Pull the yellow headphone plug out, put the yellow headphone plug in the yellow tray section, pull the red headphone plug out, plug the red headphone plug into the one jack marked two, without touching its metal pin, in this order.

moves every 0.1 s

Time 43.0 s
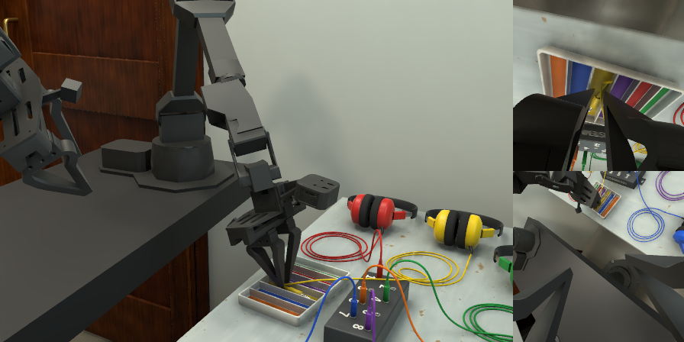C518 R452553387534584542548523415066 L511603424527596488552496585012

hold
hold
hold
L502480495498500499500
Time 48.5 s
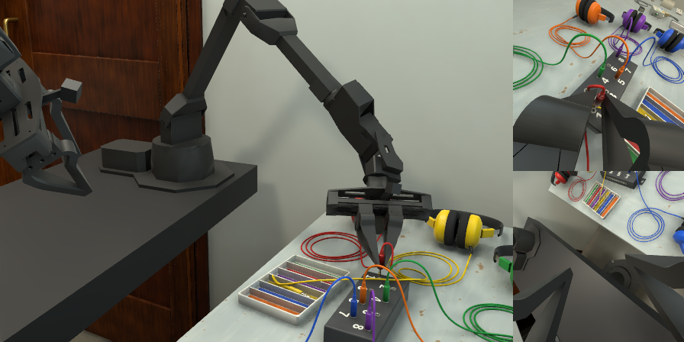C518 R452553387534584542548523415066 L540594416486561422401491512007

L504468499
hold
hold
hold
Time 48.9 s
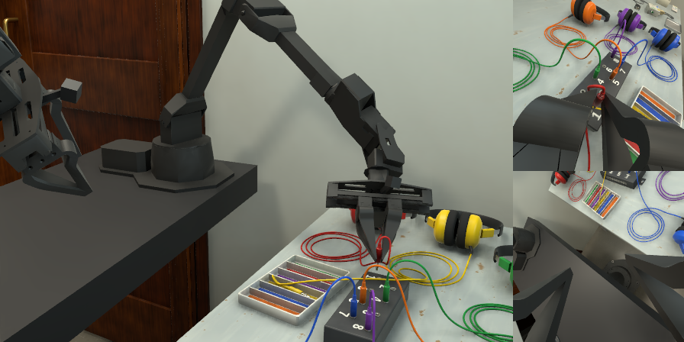C518 R452553387534584542548523415066 L539592417483562423401490514007

L509476487496490496500
L511477478496482496500
L512483471497477497500
L508491471498480498500
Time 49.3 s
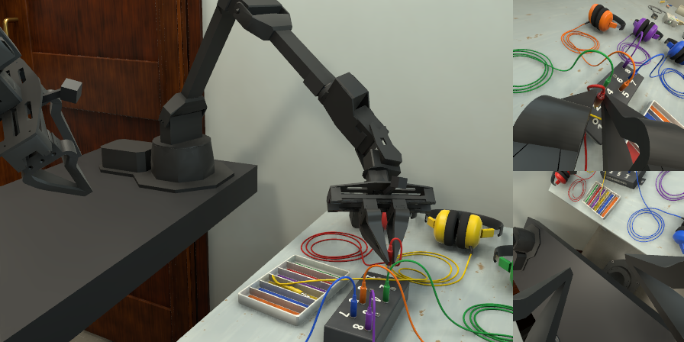C518 R452553387534584542548523415066 L542591412498562422400492496007

L505496479499486498500
L504500489
L503501496
hold
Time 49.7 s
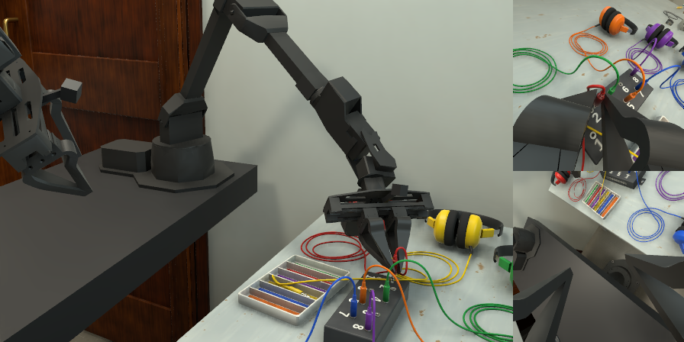C518 R452553387534584542548523415066 L543592408506562422401493487007

L500496498499500499500
L500495498
hold
L500495499495501499500
L501495500492501499500
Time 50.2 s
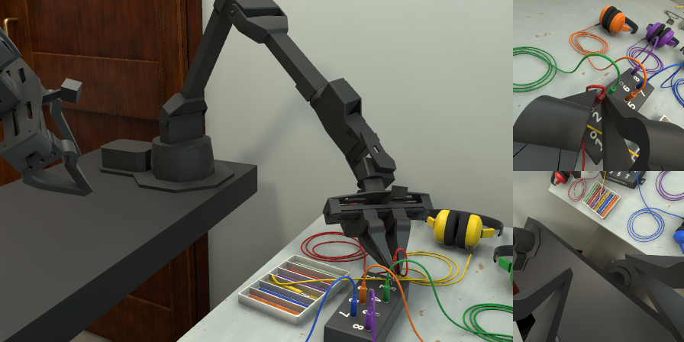C518 R452553387534584542548523415066 L543593408506562421401493488007

L503496501
L505497502495499500500
L505500501
L503502500
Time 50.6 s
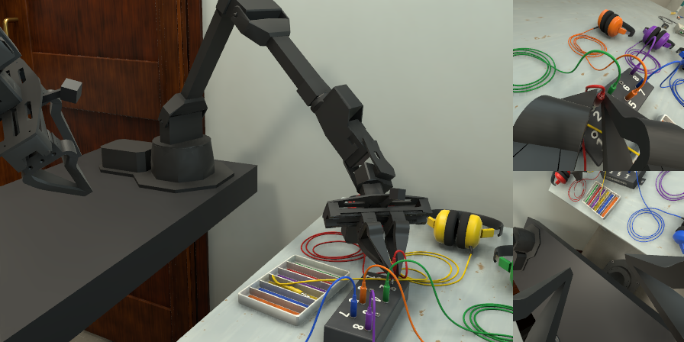C518 R452553387534584542548523415066 L543594409505557418401493489007

L501506501
L500509502500500500500
L499510503
hold
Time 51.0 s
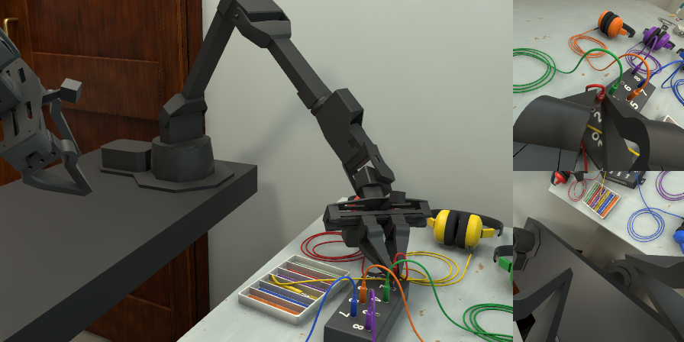C518 R452553387534584542548523415066 L543594408506556417401493489007

hold
L501496502502499500500
L504486501501499499500
L504488501
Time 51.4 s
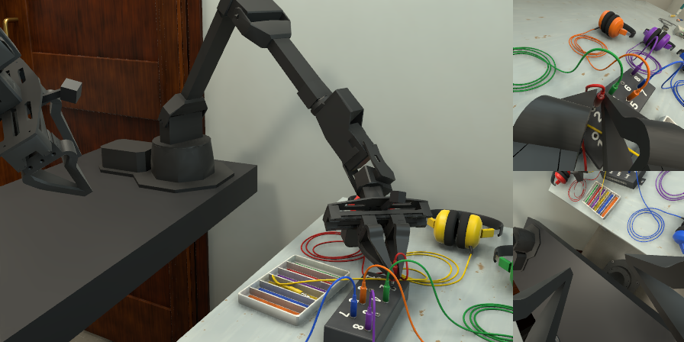C518 R452553387534584542548523415066 L543594409506557418401492488007

L504492500501499498500
L504495499
L504499499
L503503500500500498500
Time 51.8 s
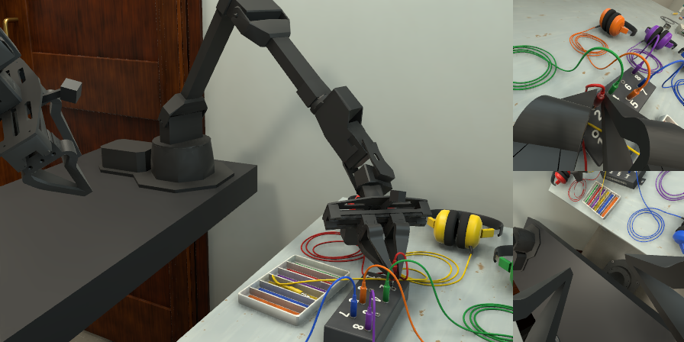C518 R452553387534584542548523415066 L543595409506558419401492487007

L501508502501501499500
L500508502501501500500
hold
hold
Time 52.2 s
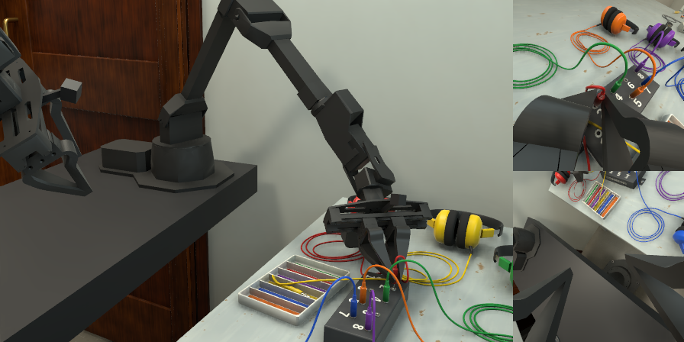C518 R452553387534584542548523415066 L544596409506558419401493487007

hold
L498504501
L497507501501501500500
L495512502502501500500
L493518503503501501500
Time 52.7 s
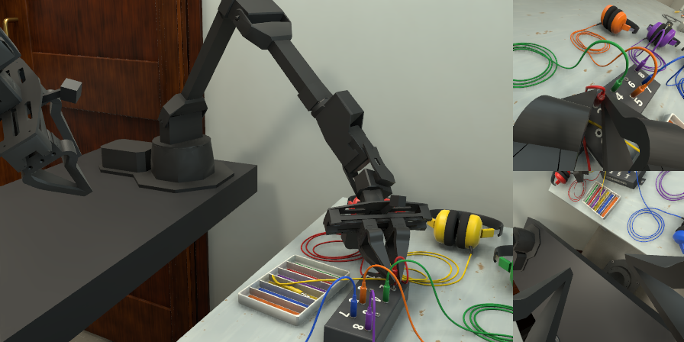C518 R452553387534584542548523415066 L544596409506558419401493487007

L492523505504501502500
L491526507505501502500
L490528507506502503500
L489529507
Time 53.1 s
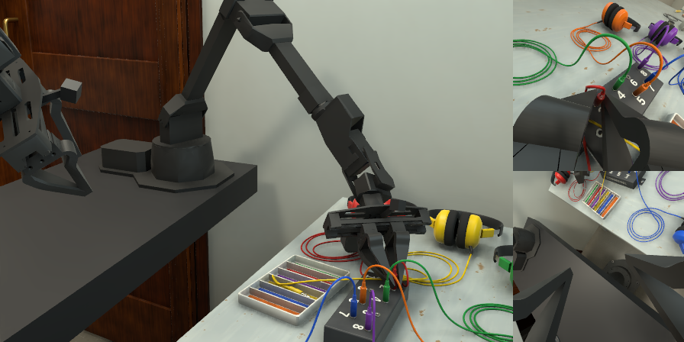C518 R452553387534584542548523415066 L544598409506558419401493487007

L488530508
L489530509
L492519505504502502500
L496507501502501501500
